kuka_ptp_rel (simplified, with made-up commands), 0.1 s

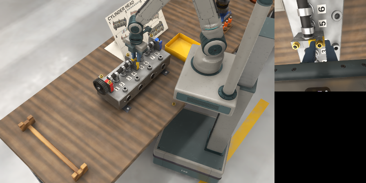R joints -22 17 -5 130 3 34 124, 412 111 205, -1 0 -100, -94 33 1, 22. Torso joints 594. Base. Camera 25 1101 1312, 22 -57 -80, -93 -36 0

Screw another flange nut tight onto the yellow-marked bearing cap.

PTP_REL {A1 2.02, A2 -0.02, A3 2.34, A4 0.03, A5 -1.37, A6 -0.05, A7 -10.54}
